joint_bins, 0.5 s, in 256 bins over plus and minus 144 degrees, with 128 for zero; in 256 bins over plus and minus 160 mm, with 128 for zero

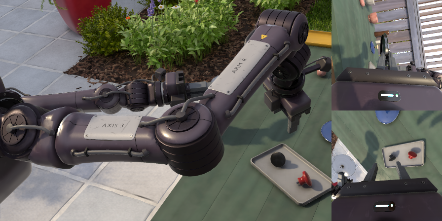R joints 132 82 -121 76 -84 13 -57, 489 -554 977, 32 14 -94, -57 -76 -31, 52. L joints 49 -8 -68 59 -1 3 -62, 589 -328 949, 46 -89 2, -22 -9 97, 8. Torso joints 654. Camera -381 -838 1662, 67 47 -57, 49 -86 -13

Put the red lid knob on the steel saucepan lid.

122 118 117 115 129 132 140 120 128 128 128 128 128 128 128 0 128
